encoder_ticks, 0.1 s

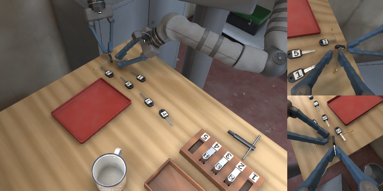R joints 86 101 -102 137 -112 51 -18, 390 -342 941, 44 37 -82, 64 -77 0, 1. L joints 61 3 -82 103 -152 66 29, 414 -278 929, 19 -72 -67, -81 -50 31, 17. Camera 1046 7 1586, -59 -18 -78, -32 95 3
3032,3194,892,3605,779,2632,1846,1,2747,2084,1116,3215,313,2803,2383,17

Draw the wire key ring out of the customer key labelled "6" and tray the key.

3032,3195,892,3605,779,2632,1846,0,2747,2084,1116,3215,313,2803,2383,0
